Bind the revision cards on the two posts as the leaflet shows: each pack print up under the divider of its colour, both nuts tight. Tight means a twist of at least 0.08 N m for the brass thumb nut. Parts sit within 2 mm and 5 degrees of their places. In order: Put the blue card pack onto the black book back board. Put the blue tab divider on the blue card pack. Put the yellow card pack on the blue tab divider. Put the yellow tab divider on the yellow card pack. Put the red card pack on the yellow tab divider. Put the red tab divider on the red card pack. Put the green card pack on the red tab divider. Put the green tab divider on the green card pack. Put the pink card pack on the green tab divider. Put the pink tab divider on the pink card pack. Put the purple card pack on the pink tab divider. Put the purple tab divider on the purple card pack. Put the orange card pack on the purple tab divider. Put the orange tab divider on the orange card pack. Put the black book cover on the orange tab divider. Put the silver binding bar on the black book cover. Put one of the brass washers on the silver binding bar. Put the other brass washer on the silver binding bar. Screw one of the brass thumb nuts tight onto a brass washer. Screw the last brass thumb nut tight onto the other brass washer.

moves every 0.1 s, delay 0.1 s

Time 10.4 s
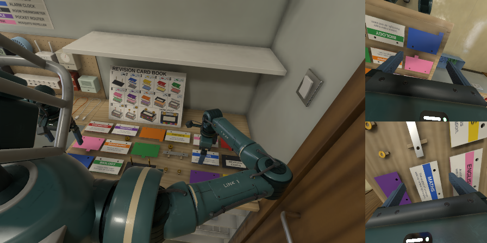C541 R535665380496600501513500599110e562601310 L391646374500600499400500509110e320603350

R513501497499498495500
R507500499499499497500
R503500499
hold
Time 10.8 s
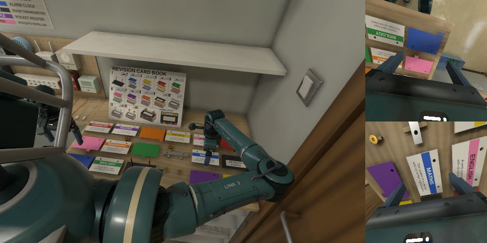C541 R538665380500600500512500599110e563601310 L391646374500600499400500509110e320603350

hold
R499502500500500500478
R499509502
R499516503
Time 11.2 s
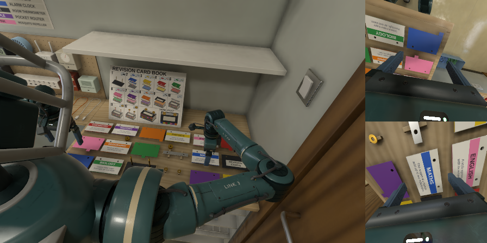C541 R537668380500600500512500599092e562601310 L391646374500600499400500509110e320603350

R499517502
R500513501500500499482
R500507500
hold
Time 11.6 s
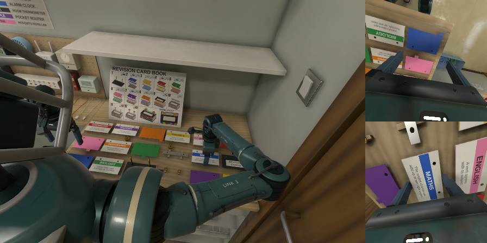C541 R537672381501600500512500599075e562603311 L391646374500600499400500509110e320603350

hold
R499499500 L500502500500499500500
R497490500500500501493 L501508498500494500500
R493479499 L502515496500487500500
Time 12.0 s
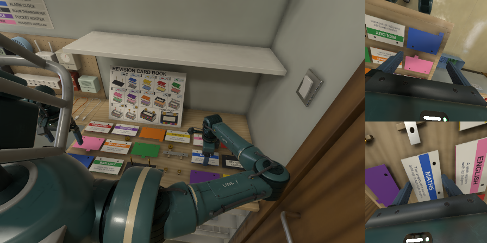C541 R537671381500600500512500599075e562603311 L391647373500600499400500506110e320604350

R478473494500500500504 L503518495500473500500
R460474489 L503518496500461500500
R446477486 L502517496500456500500
R440480485 L502515496500455499478
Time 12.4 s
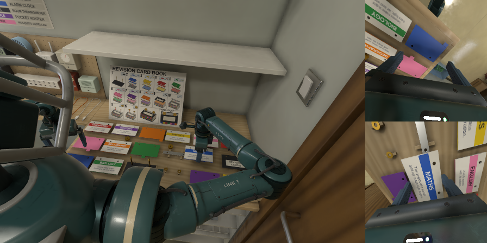C541 R519659376501600500512500599075e562601313 L392655371499600499413499450110e321607350

R438483484 L502514496500455499500
R436485483 L502515497500454500500e500505499
R436490483 L502516497500455500500
R437495483e478499538 L502517496500457500500
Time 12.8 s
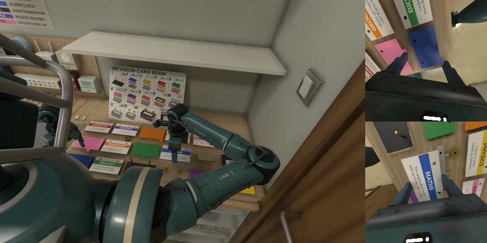C541 R492653368501600500512500599075e556601324 L393662370500600500462499407088e321610349

R440499484 L502517496500467500500
R447501486 L501514498500479500500
R463504490 L500508500501490500500
R479507494
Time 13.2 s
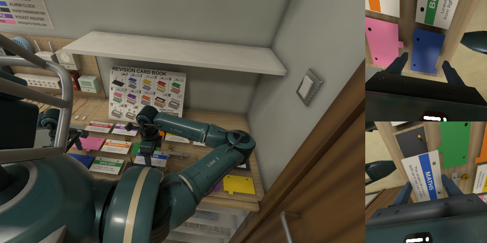C541 R474654363501600500512500599075e545601339 L393667369500600500488500401088e321614349

R491506497
hold
hold
hold
R491501499
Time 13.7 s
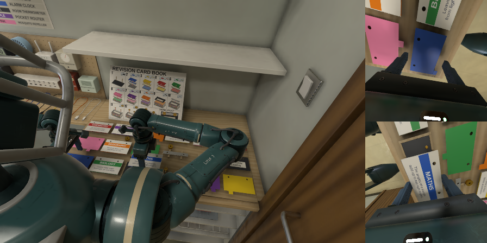C541 R472655362500600500512500599075e544602340 L393667369500600500488500401088e321614348

R481502498500499499500
R479502498 L500500500
R483502498
R491502499
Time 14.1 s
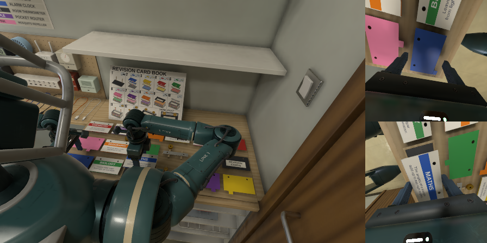C541 R464656361501600500511500599075e537603346 L393667369500600500488500401088e321614349

R497503499
R499506500
R500508500
R500505500
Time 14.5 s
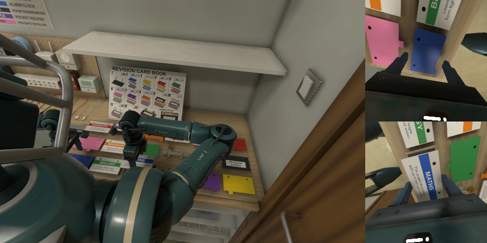C541 R463659361501600500511500599075e537605346 L394667369500600500488500401088e321614349

hold
hold
R500509500 L500509501499500500500
R500519500 L500516501
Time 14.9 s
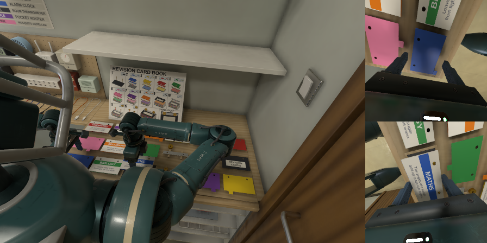C541 R463659361501600500511500599075e537606346 L394667369500600500488500401088e321614348

R501527500 L500517501
R500528500 L500513500
R500523500 L500507500
R500514500500500500510 L500502501500501500483
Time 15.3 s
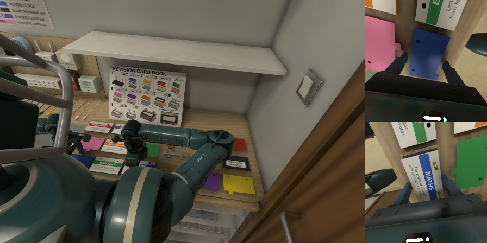C541 R463671361501600500511500599075e536611345 L394674369500600499488499401088e321616348

R501506500500500500509 L500500500
hold
R500500500
hold
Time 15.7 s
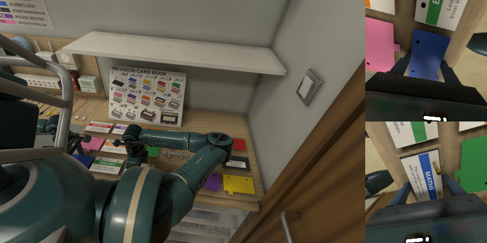C541 R464673361501600500511500599084e537612345 L394674369500600499487499401076e321616348

hold
R500498500500500500504 L500500500500500500494
R500488500
R500477501e501484503 L500498500
R503464504e503478502 L501489500
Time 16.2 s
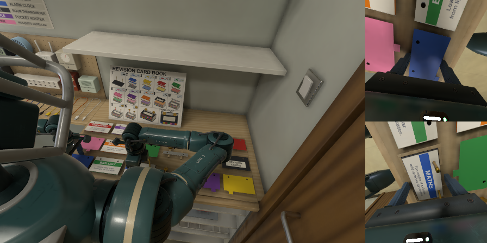C541 R464666361501600500511500599088e537609345 L394673369500600499487499401075e321616348

R507457509 L505479500
R518466522 L520473498
R528482535 L535473496500500500500
R536493544 L550476495
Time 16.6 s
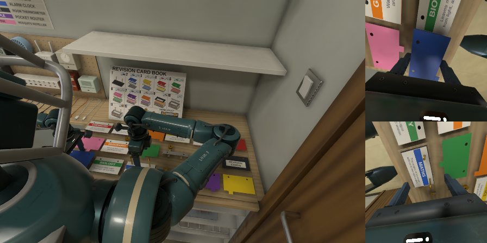C541 R470654370501600500511500599088e540602343 L401663369500600500487500401075e328614354

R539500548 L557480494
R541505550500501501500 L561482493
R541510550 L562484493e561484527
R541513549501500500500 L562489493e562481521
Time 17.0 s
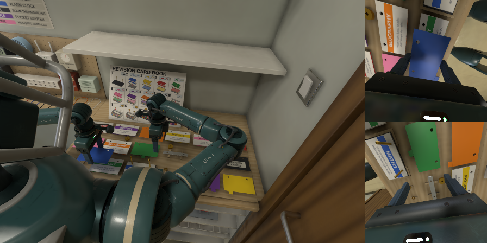C541 R487656390500600499512501599088e543602341 L426655366499600499488499401075e352612368

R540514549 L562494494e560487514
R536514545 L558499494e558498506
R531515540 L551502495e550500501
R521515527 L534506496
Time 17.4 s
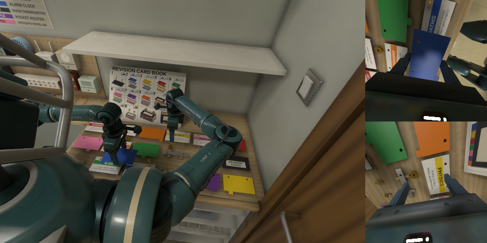C541 R502661410500600499511501599088e538603345 L451654364499600499488499401075e377609372

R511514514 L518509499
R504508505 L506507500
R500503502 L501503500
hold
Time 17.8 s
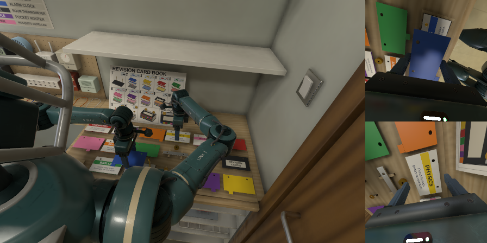C541 R505665413500600500511500599088e537605346 L456657364500600500488500401075e381610372

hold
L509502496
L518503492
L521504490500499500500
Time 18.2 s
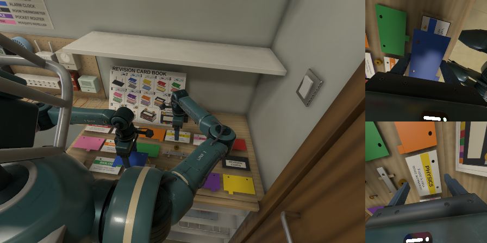C541 R504665414500600500511500599088e537605346 L460658362500600500488500401075e385610371

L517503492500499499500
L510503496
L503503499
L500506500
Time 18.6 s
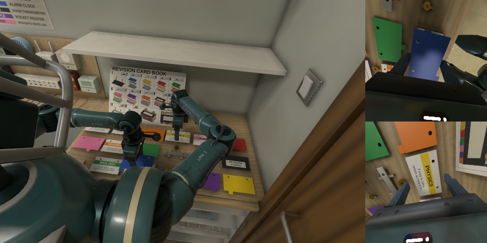C541 R504665414500600500511500599088e537605346 L464659360500600500488500401075e389611371

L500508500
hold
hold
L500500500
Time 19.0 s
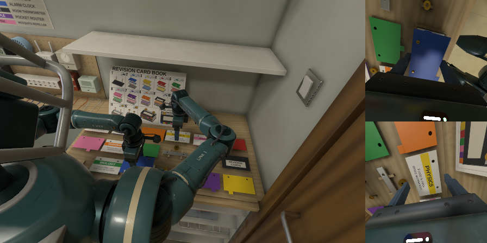C541 R504665414500600500511500599088e537605346 L464661360501600500488500401075e389612370

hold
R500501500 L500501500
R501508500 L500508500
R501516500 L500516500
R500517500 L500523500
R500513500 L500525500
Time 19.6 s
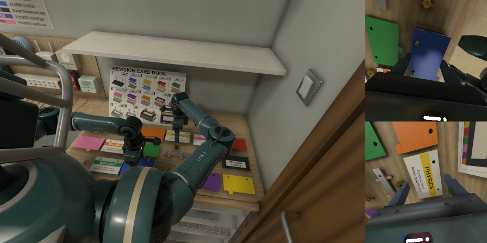C541 R504670413500600500511500599088e536607346 L464667360500600500488500401075e389614370

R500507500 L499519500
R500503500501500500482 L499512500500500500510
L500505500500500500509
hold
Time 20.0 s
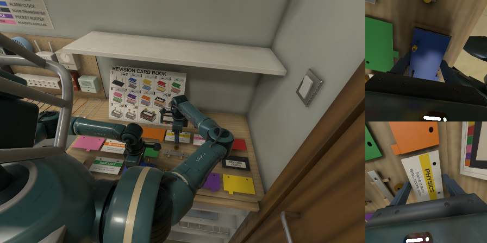C541 R504672413500600501511499599075e536608346 L464673360500600500488500401084e389617369

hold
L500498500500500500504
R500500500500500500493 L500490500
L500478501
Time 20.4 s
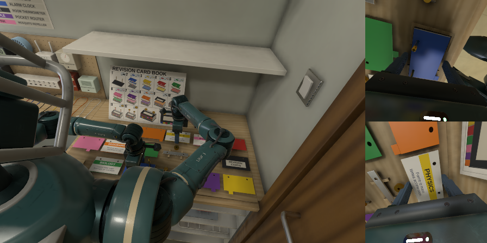C541 R504672413500600501511499599075e536608346 L464671360500600500488500401088e389616369

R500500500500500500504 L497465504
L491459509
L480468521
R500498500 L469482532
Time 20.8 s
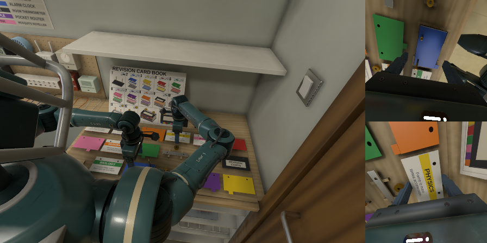C541 R505672413500600501511499599075e536608346 L460657365501600500488500401088e385609372

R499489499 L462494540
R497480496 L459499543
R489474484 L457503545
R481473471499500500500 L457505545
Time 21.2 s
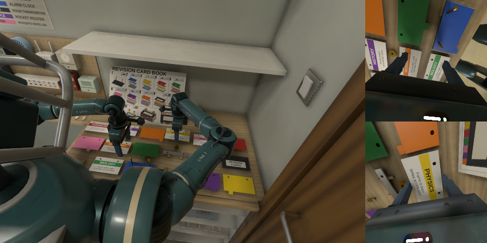C541 R503665411500600501511499599075e539605344 L442656382500600499488499401088e368607372

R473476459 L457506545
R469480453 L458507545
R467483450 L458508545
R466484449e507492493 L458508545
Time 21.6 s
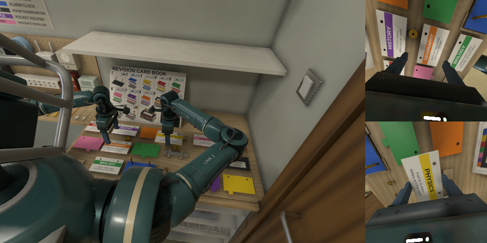C541 R491656392500600501511499599075e545602339 L424659401500600499488499401088e355607370

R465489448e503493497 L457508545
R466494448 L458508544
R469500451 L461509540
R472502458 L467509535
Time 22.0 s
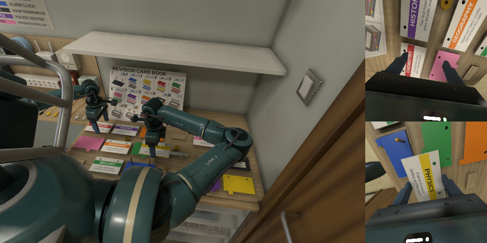C541 R477653370500600501511499599075e545600338 L406662419500600499488499401088e350607368

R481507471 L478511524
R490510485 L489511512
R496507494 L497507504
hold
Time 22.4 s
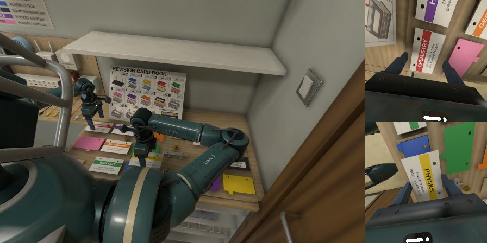C541 R472656362500600500511500599075e544602340 L399666425500600499488499401088e350608368

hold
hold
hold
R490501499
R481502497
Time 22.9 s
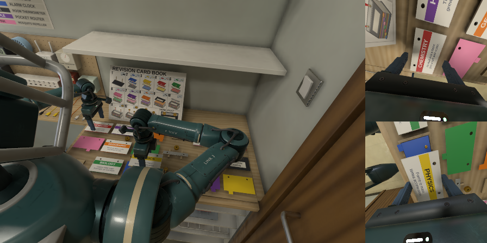C541 R469656362500600500511500599075e543603341 L400666425500600499488499401088e351608368

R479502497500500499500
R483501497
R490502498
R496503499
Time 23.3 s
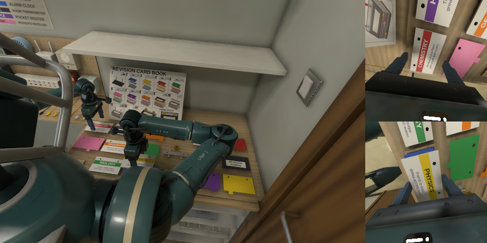C541 R464657360501600500511500599075e537604346 L399666425500600499488499401088e351608368

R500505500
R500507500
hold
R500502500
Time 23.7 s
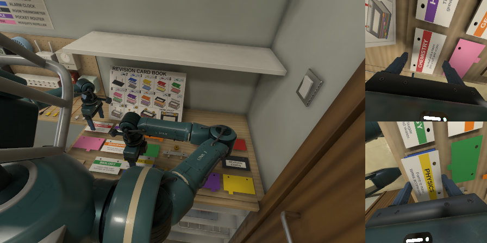C541 R464659360501600500511500599075e537605346 L399666425500600499488499401088e351608368

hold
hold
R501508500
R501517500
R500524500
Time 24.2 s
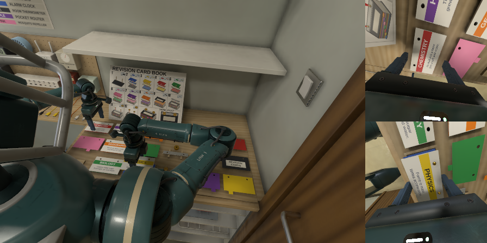C541 R464664360501600500511500599075e537607345 L399666425500600499488499401088e351608368

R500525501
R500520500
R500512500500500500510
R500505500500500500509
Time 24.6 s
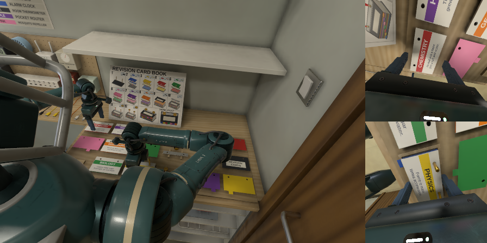C541 R464671360501600500511500599078e537611345 L399666425500600499488499401088e351608368

R500502500
hold
R500498500500500500504
R500489500
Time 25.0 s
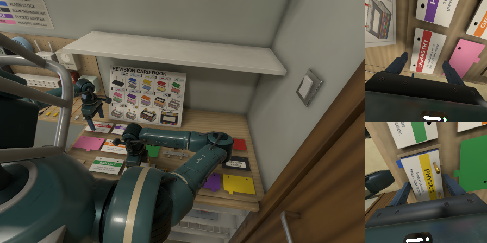C541 R464671360501600500511500599087e537611345 L399666425500600499488499401088e351608368

R501478500e502485502
R506466499
R514459498
R530468496
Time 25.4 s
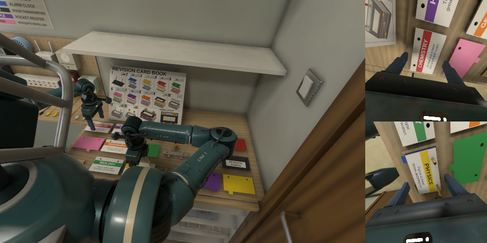C541 R467658360501600500511500599088e540604344 L399666425500600499488499401088e351608368

R545483494
R557495492
R561501491
R562505491
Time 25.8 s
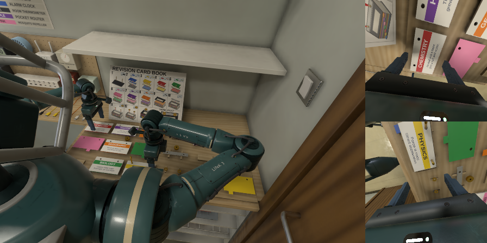C541 R488654358500600500511500599088e556601325 L400666425500600499488499401088e351608368

R562507491500500500500
R562507491
R562507492
R562507492
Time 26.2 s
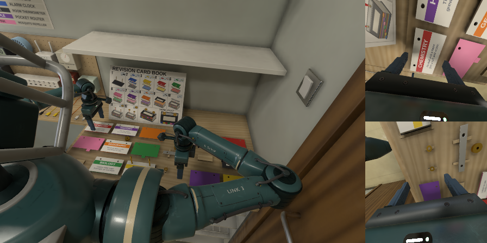C541 R515657355500600500511500599088e565599299 L399666425500600499488499401088e350608368

R562507491
R561507491
R561507491
R563507492500500500500
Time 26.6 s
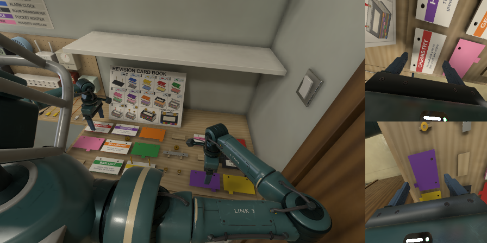C541 R541660351500600500511500599088e567596282 L399666425500600499488499401088e350608368

R562507492
R556507492
R549508493e500501491
R533510495e500502496
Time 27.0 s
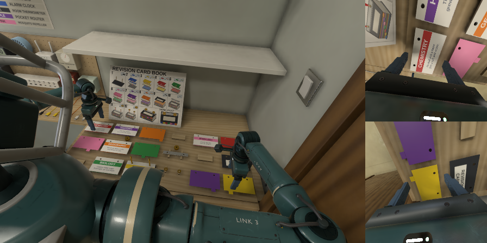C541 R565663349500600500511500599088e566595275 L399666425500600499488499401088e350608368

R517511498e501502499
R506507500
hold
R500500500
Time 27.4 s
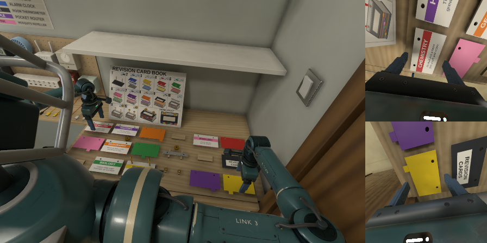C541 R570666348500600500511500599088e566595275 L399666425500600499488499401088e350608368

hold
R500501500
R500508499
R500515499
R499516499
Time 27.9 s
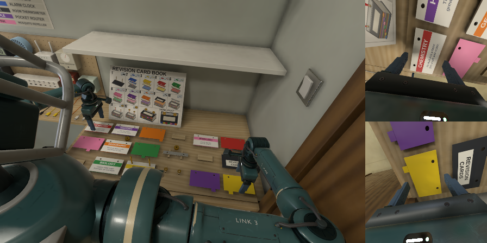C541 R570670348500600500511500599088e566596275 L399666425500600499488499401088e350608368

R499512500500501500483
R500506500
R500502500500500500500
hold
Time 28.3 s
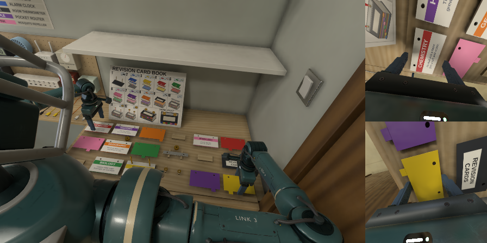C541 R569672348500600500512500599075e566596276 L399666425500600499488499401088e350608368

R499498500
R498488500500500500494
R493478501
R477475504
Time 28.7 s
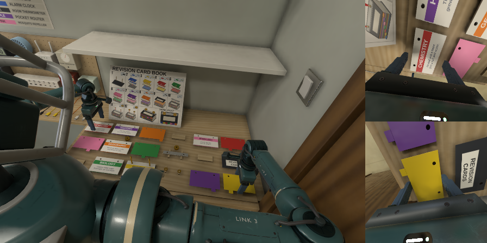C541 R568668348500600500512500599075e566595275 L400666425500600499488499401088e351608368

R459478507
R444483511
R436487512
R433490512
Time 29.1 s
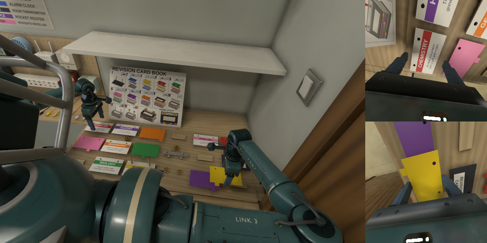C541 R547660351501600500512500599075e567596280 L399666425500600499488499401088e351608368

R432490511
R432490511e500504544
R433490512e496503551
R433490512e491503557
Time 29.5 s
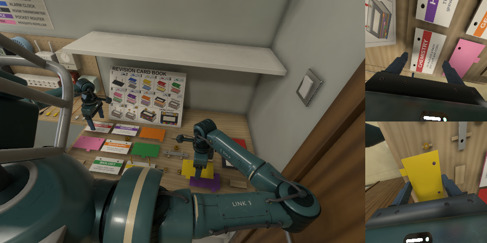C541 R518656356501600500512500599075e566598298 L400666425500600499488499401088e351608368

R433491511e484504562
R433493511e478502564
R433496511
R438499511
